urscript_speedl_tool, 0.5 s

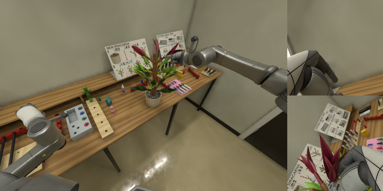R 141 290 656, -88 23 42, 47 40 78, 0, tips 17 41 134, 18 62 135, 7 48 68, -11 47 60. L -554 451 349, -55 68 48, 63 72 -30, 14, tips 15 -29 134, 17 -72 135, 7 -47 80, -11 -44 71. Base. Camera 712, 0 69 73, 100 0 0

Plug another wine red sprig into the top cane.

speedl(in_tool([0.000, 0.000, 0.000, 0.00, 0.00, 0.00]), a=5) # right
rq_move(254) # right
set_thumb([0.000, 0.000, 0.000]) # right
set_index([0.000, 0.000, 0.000]) # right
set_middle([0.000, 0.000, 0.000]) # right
set_ring([0.000, 0.000, 0.000]) # right
speedl(in_tool([0.000, 0.000, 0.000, 0.00, 0.00, 0.00]), a=5) # left
rq_move(220) # left
set_thumb([0.000, 0.000, 0.000]) # left
set_index([0.000, 0.000, 0.000]) # left
set_middle([0.000, 0.000, 0.000]) # left
set_ring([0.000, 0.000, 0.000]) # left
set_base([0.000, 0.000, 0.000])
